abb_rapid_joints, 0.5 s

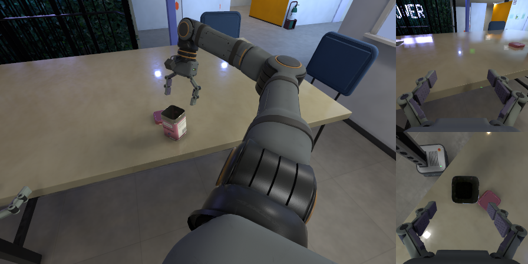R joints 7 89 75 108 -99 -96, 414 -551 153, 4 35 -94, 99 -11 0, 106. L joints 32 -9 63 70 -58 101, 688 -54 67, 49 -86 -14, -87 -49 0, 106. Torso joints 811. Camera 91 -76 548, 33 -63 -70, -89 -46 0
T_ROB_R: MoveAbsJ [7.4,89.0,74.9,107.5,-99.2,-96.3], vmax, fine, tool0;
T_ROB_R: g_MoveTo 105.9;
T_ROB_L: MoveAbsJ [32.0,-8.8,63.0,69.7,-57.8,101.5], vmax, fine, tool0;
T_ROB_L: g_MoveTo 106.0;
Set_torso [811.3];

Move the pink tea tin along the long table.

T_ROB_R: MoveAbsJ [20.1,77.9,75.3,94.3,-108.3,-92.7], vmax, fine, tool0;
T_ROB_L: MoveAbsJ [32.0,-8.7,62.9,69.8,-57.7,101.2], vmax, fine, tool0;
Set_torso [813.1];
